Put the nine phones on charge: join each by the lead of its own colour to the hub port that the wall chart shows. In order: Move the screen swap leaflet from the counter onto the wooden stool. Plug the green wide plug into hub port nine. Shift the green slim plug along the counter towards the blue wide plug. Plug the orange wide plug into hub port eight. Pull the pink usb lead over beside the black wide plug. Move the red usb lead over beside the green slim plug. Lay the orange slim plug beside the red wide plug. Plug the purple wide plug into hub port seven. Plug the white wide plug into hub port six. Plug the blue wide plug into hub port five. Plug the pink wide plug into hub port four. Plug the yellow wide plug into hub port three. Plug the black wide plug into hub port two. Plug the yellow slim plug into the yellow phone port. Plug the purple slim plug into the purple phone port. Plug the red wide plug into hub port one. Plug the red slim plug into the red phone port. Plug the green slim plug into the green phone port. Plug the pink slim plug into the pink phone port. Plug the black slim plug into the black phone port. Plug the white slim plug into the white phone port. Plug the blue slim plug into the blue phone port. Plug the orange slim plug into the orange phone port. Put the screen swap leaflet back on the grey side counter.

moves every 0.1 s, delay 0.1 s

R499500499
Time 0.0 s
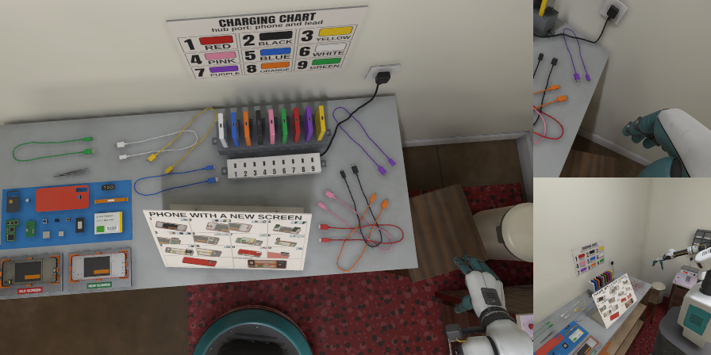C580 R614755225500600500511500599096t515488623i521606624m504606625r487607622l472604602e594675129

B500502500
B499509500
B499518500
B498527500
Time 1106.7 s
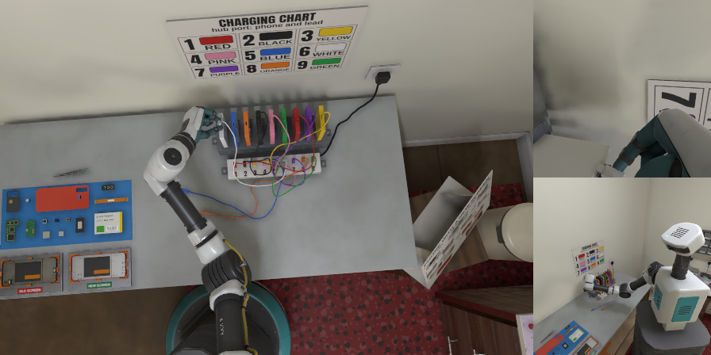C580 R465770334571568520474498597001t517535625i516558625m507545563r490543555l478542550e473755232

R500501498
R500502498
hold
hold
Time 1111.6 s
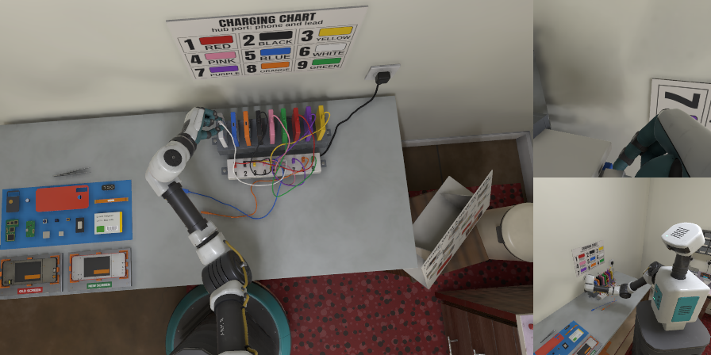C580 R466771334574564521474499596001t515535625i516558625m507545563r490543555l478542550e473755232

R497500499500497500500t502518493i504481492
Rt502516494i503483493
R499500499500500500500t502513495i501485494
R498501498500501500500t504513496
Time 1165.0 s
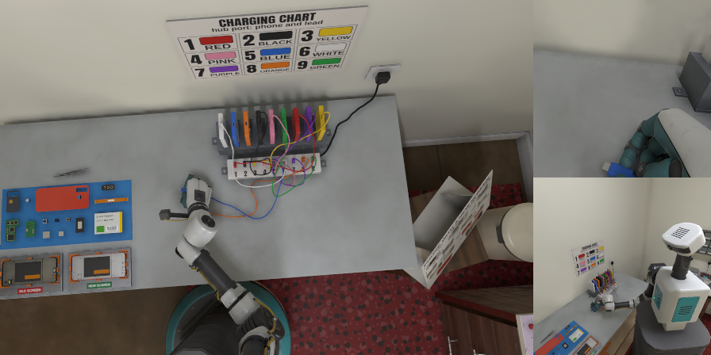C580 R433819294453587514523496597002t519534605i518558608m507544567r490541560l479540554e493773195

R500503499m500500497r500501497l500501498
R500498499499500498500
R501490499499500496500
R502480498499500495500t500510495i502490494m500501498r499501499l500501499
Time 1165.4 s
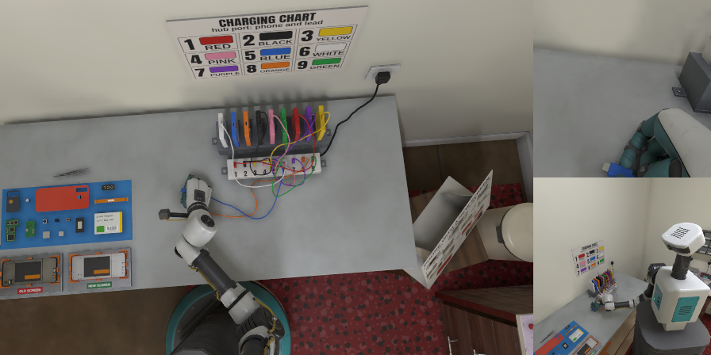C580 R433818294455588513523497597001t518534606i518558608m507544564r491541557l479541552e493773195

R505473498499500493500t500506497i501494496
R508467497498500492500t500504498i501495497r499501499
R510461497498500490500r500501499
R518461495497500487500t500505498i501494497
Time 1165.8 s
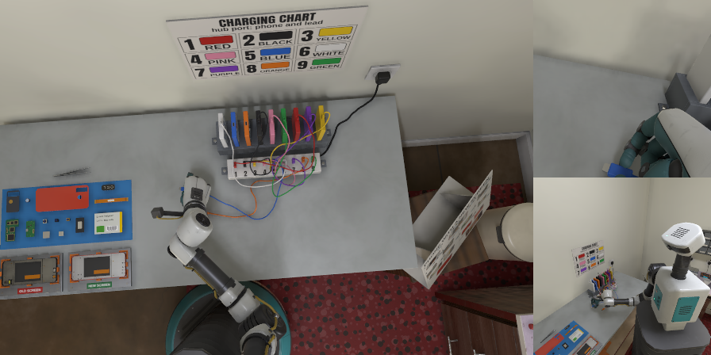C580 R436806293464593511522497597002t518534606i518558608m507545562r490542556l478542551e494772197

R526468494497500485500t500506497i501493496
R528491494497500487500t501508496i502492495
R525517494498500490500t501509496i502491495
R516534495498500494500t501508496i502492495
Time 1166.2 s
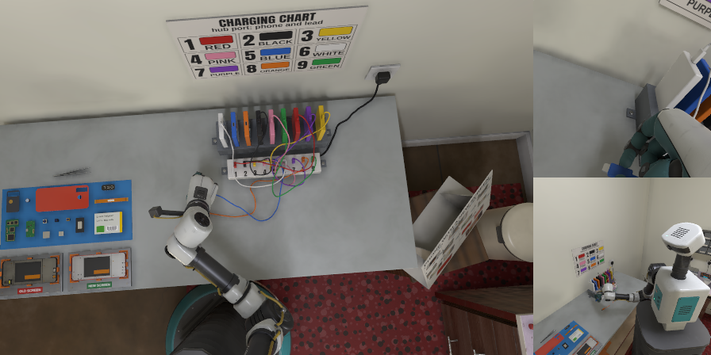C580 R447797291482598508522497598002t518534606i519558608m507545562r490543556l478542551e498770201

R507538497t500504498i501495497
R500535499500500499500
R499528500
R498520500
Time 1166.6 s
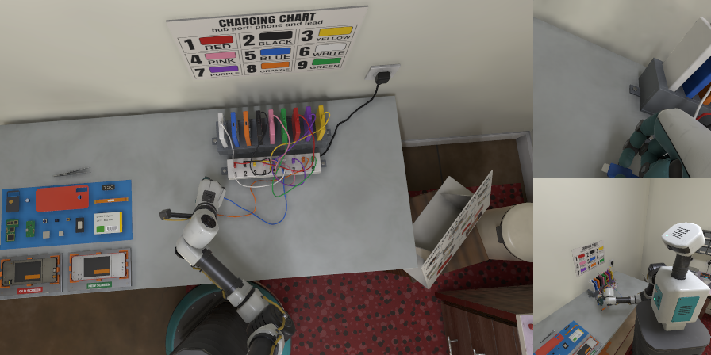C580 R451812290486599506522497598002t518534606i519558608m507545562r490543556l478542551e499771197

R499516499t500503498i500496498
R499509499t500501499i500499499
Rt500499500i500501500
Rt500496500i500503500
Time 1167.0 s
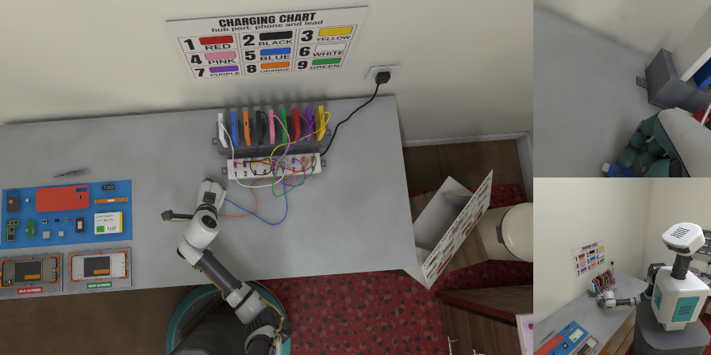C580 R450817290486599507522497598002t518534606i519558608m507545562r490543556l478542551e498772196

Rt500494501i500505500
Rt499488501i499513500m500499505r500500503l500498504
Rt499492501i499511500m500499506r500499504l500499503
Rt499495500i499507500m499501507r500498507l501498506
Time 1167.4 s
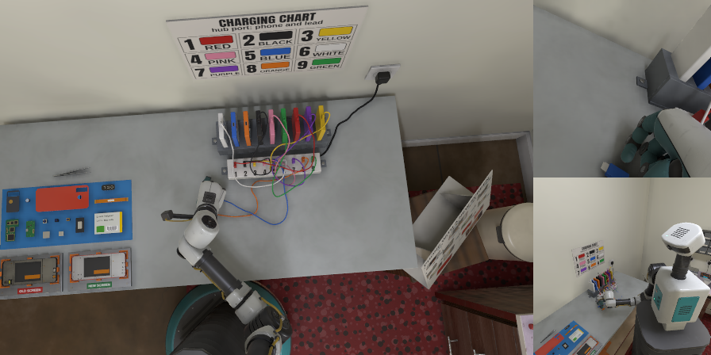C580 R450817290486599507522497598016t518525607i518567608m507544565r490542557l478540553e497772196

Ri499502500m499500506r500499504l501499504
Rm500500505r500501504l500500503
Rm500499504r500500502l500500502
R501495499r500500502
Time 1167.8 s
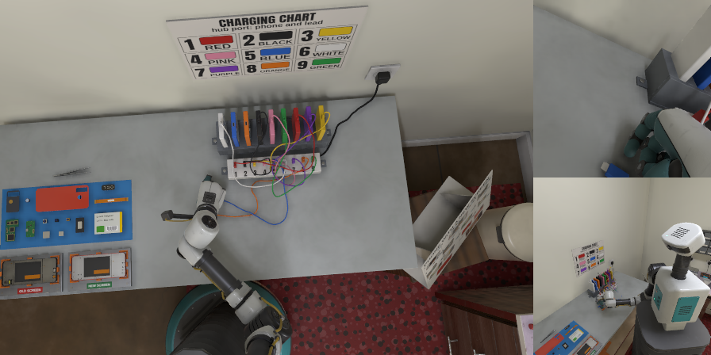C580 R450817290486599507522497598020t517523606i517571608m506544573r490542563l478540558e497772196

R502487499
R503481498r500499501l501500501
R503478498r500499501
R502478498l500500501
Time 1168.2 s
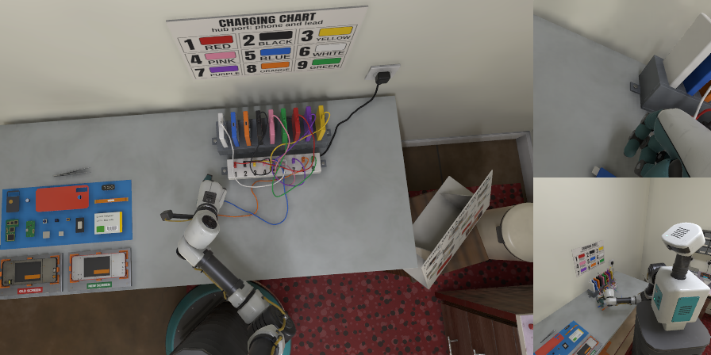C580 R451811290486599507522496598020t517523606i517571608m506544574r490541565l479539559e500771196

R502481499r500500501
R501489499
hold
hold
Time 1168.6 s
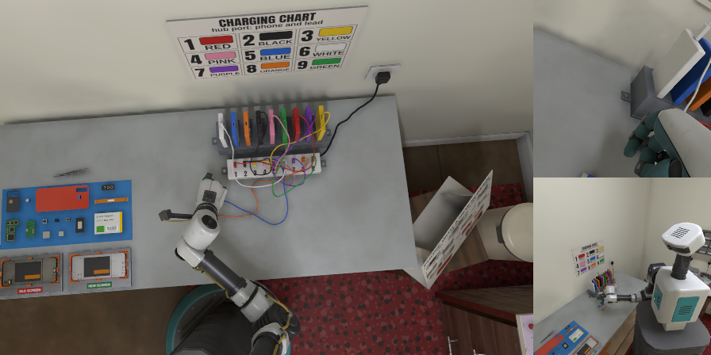C580 R452804289486599507522497598020t517523606i517571608m506544574r490541566l478539560e503770198

hold
R500507499501501506500t500505500i500495500
R501514499503502512500
R503521499504502517500i500495500
R502525499505502519500t500502500i500496500
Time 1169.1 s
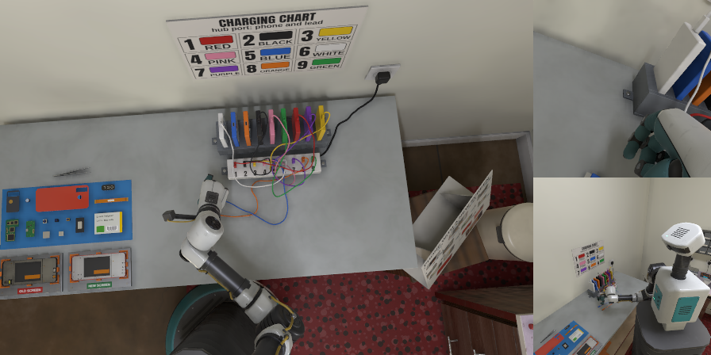C580 R452807289478597509523497597015t517526606i517568608m506544574r490541566l478539560e506769197

R501523499504502517500
R499518499503502512500t500502500
R497514500501501506500t500499499i500498499
R495513501t500503498i501494497m500500498r500500498l501500498
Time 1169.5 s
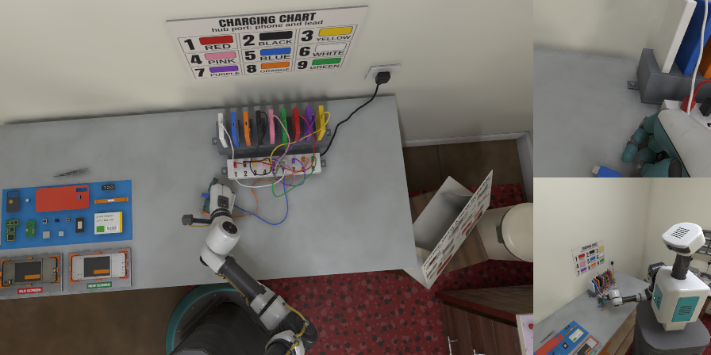C580 R452815289457589515527497596011t517528607i517565608m506544574r490541566l478539560e513768193

R494509502t500501499i500498499m500500501r500499500l501500500
R495507501501500500500t501505499i501495498m500500498r500500498l500500498
Rt500503501i500497501m500500501r500500501l500500501
R499504499t500503502i500497501
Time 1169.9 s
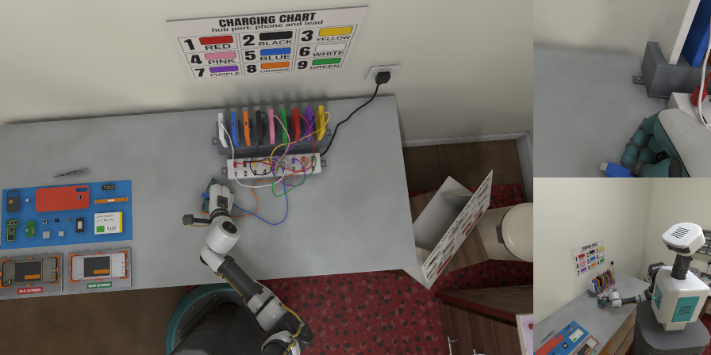C580 R450819290455588515527497596006t518531604i518561607m506543573r490540565l479539559e510769192

Rt499502502i500497502
Rt500500501i500500501
Rt500503499i501496498m500500499r500500499l500500499
Rt501507497i502492495m500500497r500500497l500500497
Rt501511496i502490494l501500497
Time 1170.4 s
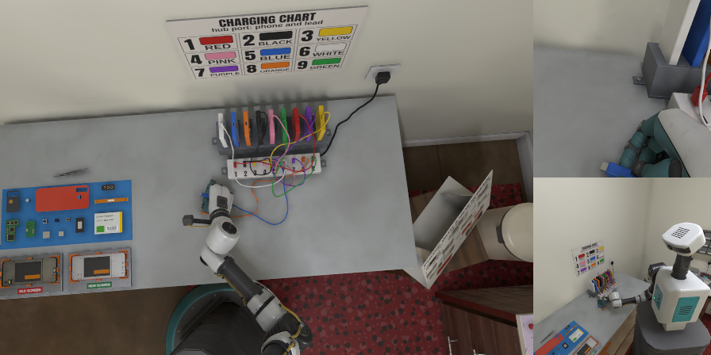C580 R450819290455588516527496596002t518534605i519558608m506543574r490540566l479539560e510769192

Rm500500497r500500497
Rt500511495i501488494m500500497r500500497l501501497
Rm500500497
Rm500500497r500500497l500500498
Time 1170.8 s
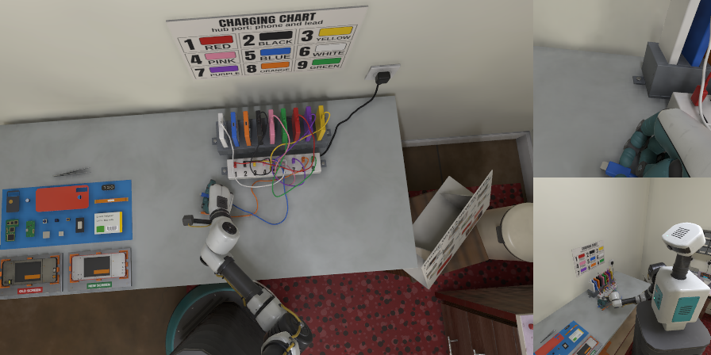C580 R450819290455588516527496596001t518534605i518558607m506543570r490540562l479539556e510769192

Rm500500497r500500497l500500498
hold
Rm500500497r500501498l500501498
R500504499
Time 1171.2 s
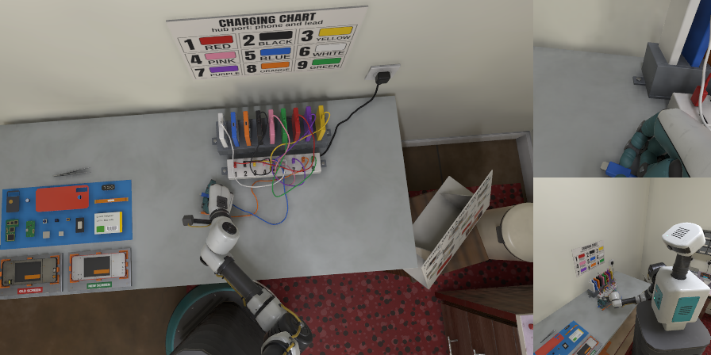C580 R450819290455588516527496596001t518534605i518558608m506543566r491540558l479540553e510769192

R501499499
R502493497m500501499r499501499l500501499
R507486493t500510495i502490494
R513484487500498500500t500506497i501493496m500501499r499501499l500501499
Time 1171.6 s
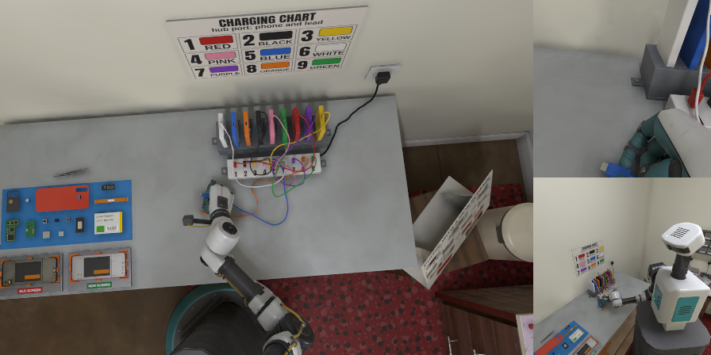C580 R451817289455588516527497596001t518534606i518558608m506544563r490541557l478541552e511769192

R523489480500494500500t500504498i501494497m500501499r500501499
R530496474500490500500
R533499471500487500500t500505497i501494496r500501499
R530500472500488500500
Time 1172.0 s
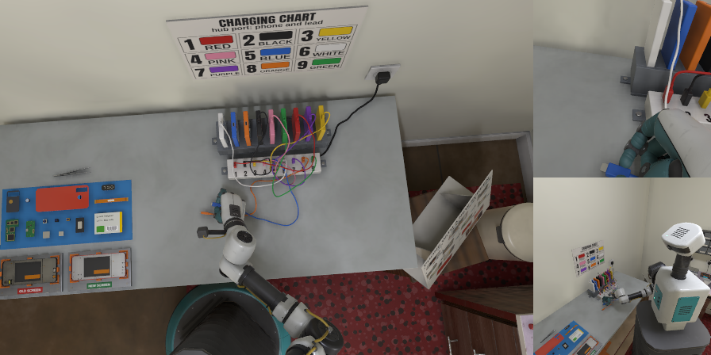C580 R461813280454588511517496598002t518534606i518558608m506545562r490542556l478542551e528760190

R518505482500492500500
R508511491499496500500t500505498i501494497
R502509497
hold
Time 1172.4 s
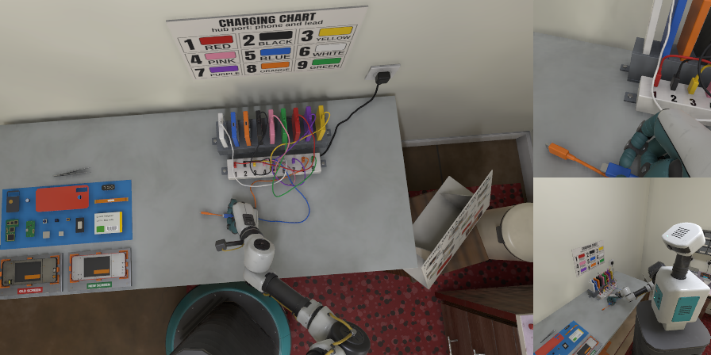C580 R468815273453588506507497600002t517534606i518558608m506545562r490543556l478542551e541749190

hold
R499503500500505500500
R498504500500509500500
R498505500
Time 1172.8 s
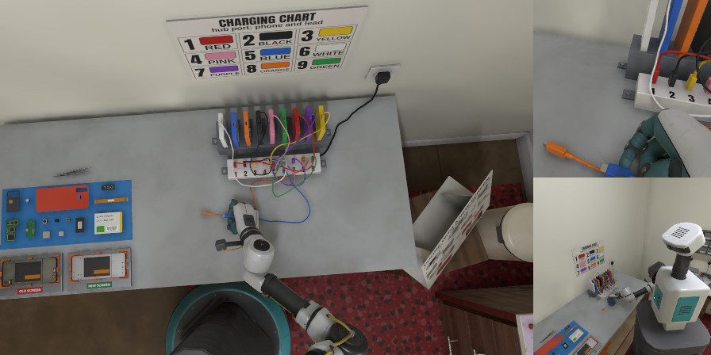C580 R468816273453588508511498599002t517534606i518558608m506545562r490543556l478542551e541750189

R499505500
R499505500
R499504500
R499503500501501500500
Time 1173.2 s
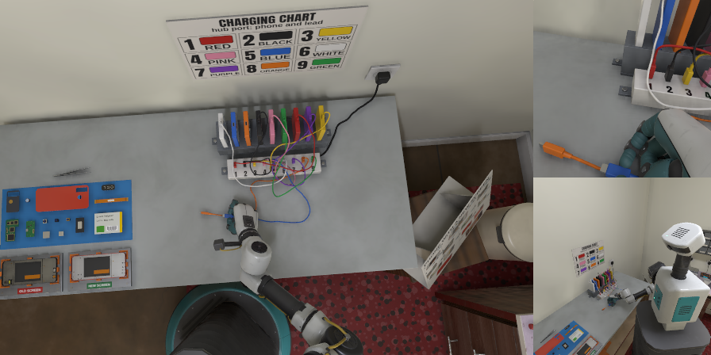C580 R468818273453588509515497599002t517534606i518558608m506545562r490543556l478542551e538753186

hold
R499501499500500500500
hold
hold
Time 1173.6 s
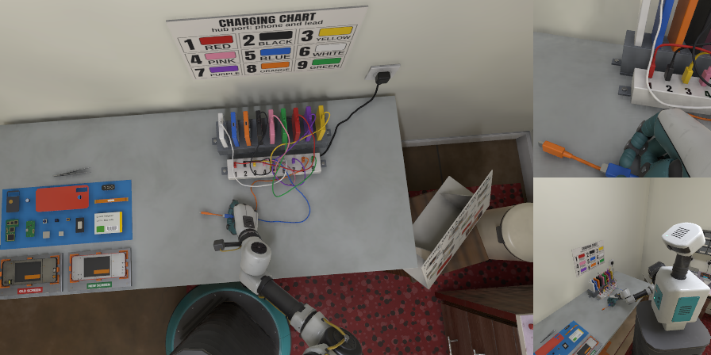C580 R468818273453588510515497599002t517534606i518558608m506545562r490543556l478542551e537754186

R499501500
Rt501504499i501495498m500500501
Rt501503499i501496498m500500502r500500501l500499501
Rt501502499m500499503r500499502l501499502
R499502500t500502499m500499503r500499503l501499503
R499503500m500499503r500499503
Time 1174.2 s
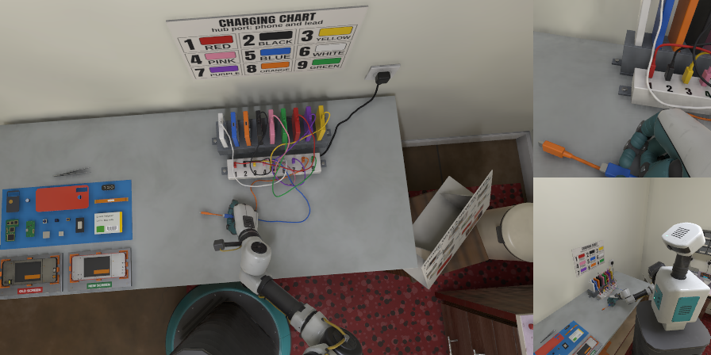C580 R468818273453588510515497599002t518534606i519557608m506545564r490542557l478541552e537754186

hold
R499503500
R499504500
hold
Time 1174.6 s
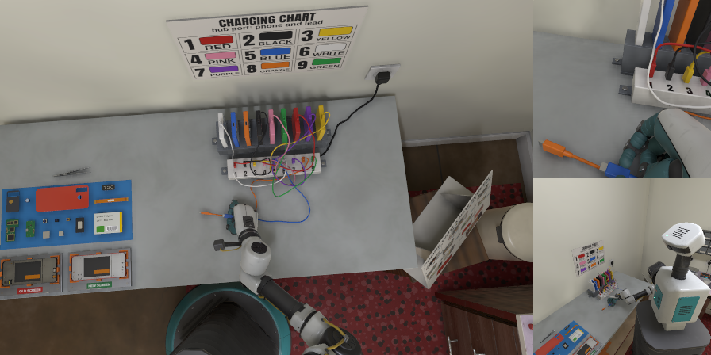C580 R468818273453588510515497599002t518534606i519557608m506544567r490541560l479541554e537754186

R500504500
R500504500
R500504500
hold
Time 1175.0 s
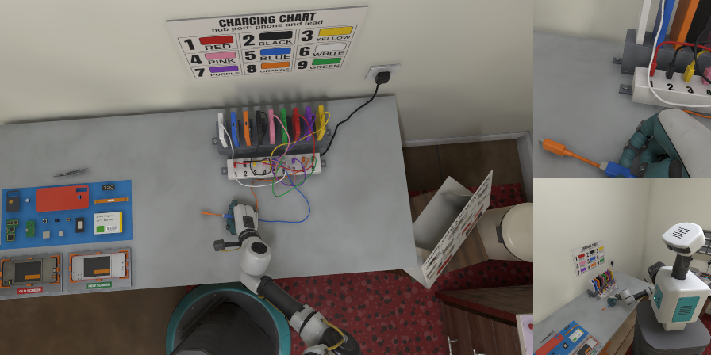C580 R468819273453588510515497599002t518534606i519557608m506544567r490541560l479541554e537754186

hold
hold
hold
hold
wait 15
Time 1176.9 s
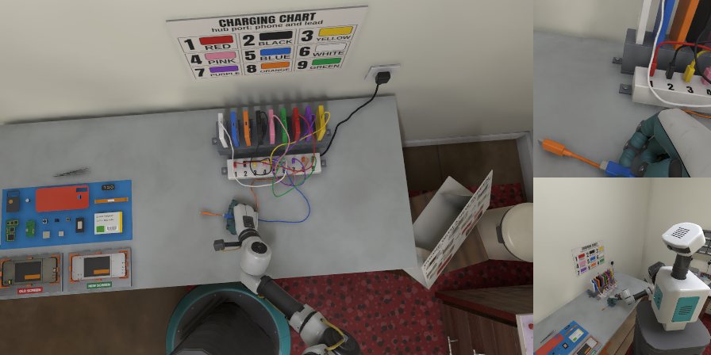C580 R468819273453588510515497599002t518534606i519557608m506544567r490541560l479541554e537754186

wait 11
Ri500497499m500500501r500500501l500499501
hold
Ri500498500m500500502r500500502l500499502
R500503500499501499500t499501500m500500502
R499503500499501497500m500500502
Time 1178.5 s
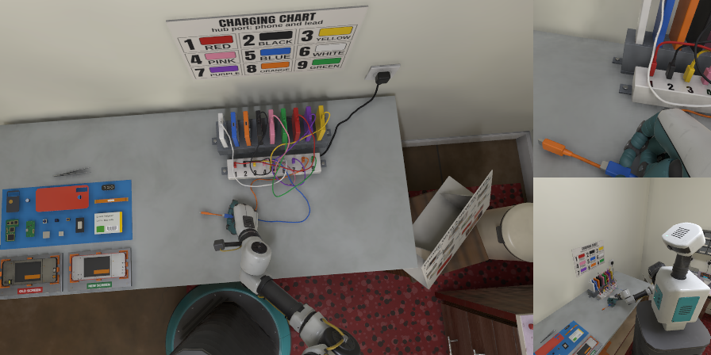C580 R468819273453588510515497599001t518534606i518557608m506544568r490541561l478540555e537754186

R499504500499500496500m500500502r500499501l501500501
R499504499500500501500r500499501
R500504499501500507500
R500504500500500503500m500500501r500500501l500500501
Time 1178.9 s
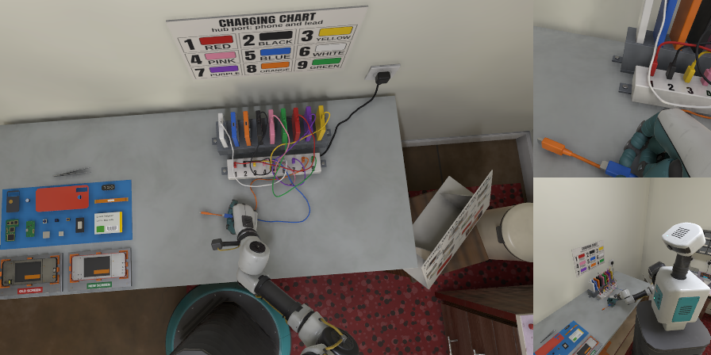C580 R468819273455589510515497599001t518534606i518558608m506543570r490541562l479539557e536755186

R499504499499500495500
R499504499499500495500m500500501
R499504499500500500500r500500501
R500504499500500502500
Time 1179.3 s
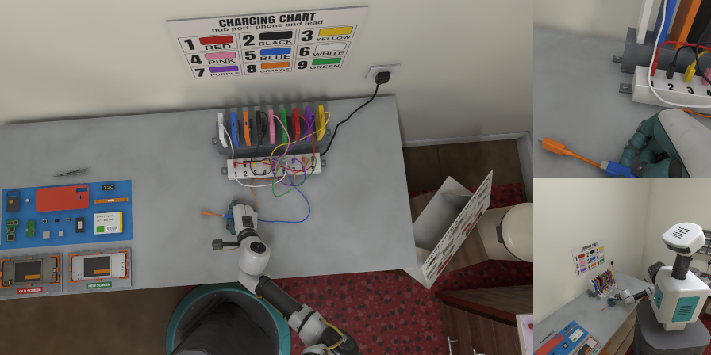C580 R468819273455589509515497599001t518534606i518558608m506543571r490541563l479539557e536755186

hold
hold
Rt500502500m500500501
R500503500t500505498i501494497m500500499r500500499
Rt501510496i502490495m500500497r500500497l500501498
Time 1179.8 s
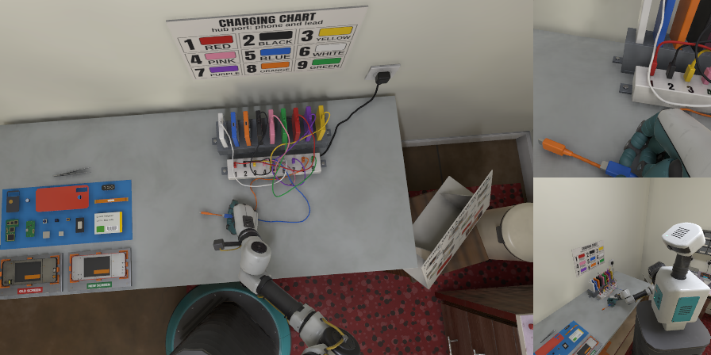C580 R468819273453588509515497599001t518534606i518558608m506543572r490541564l479539558e536754186

Rt501513494i502487493
Rm500500497r500500497l501501498
R499502499m500500497r500500497l501501498
R499502499i495489493m500500497l500501498
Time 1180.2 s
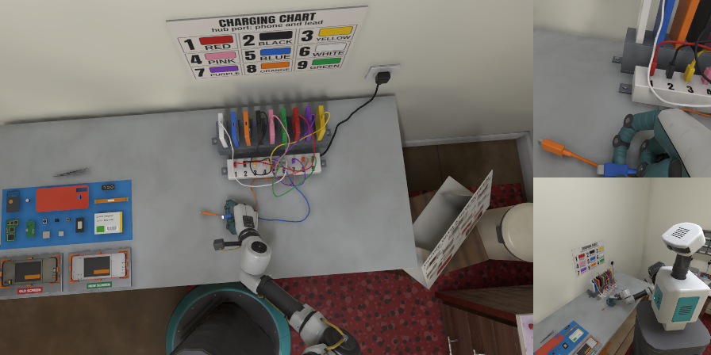C580 R468819273453588509515498599000t517534606i527556608m506543568r490541561l479540555e537754186

R500501499m500500497r500501497l500500498
R500500500m500500497l500500498
R500498500
R499495500t503511494i493491495m500501498r499501498l500501498
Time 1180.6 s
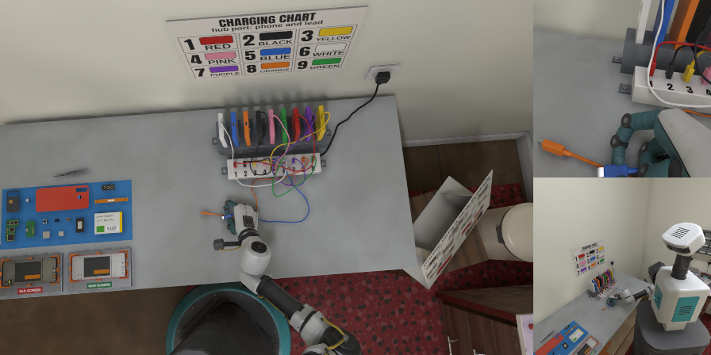C580 R468818273454588509515498599000t516535606i527555608m506543564r490541558l479541553e537754186

R498493499t502508496i492494496
R499492499t502506497i494494496m500502499
R499492500r500501499
R499492500
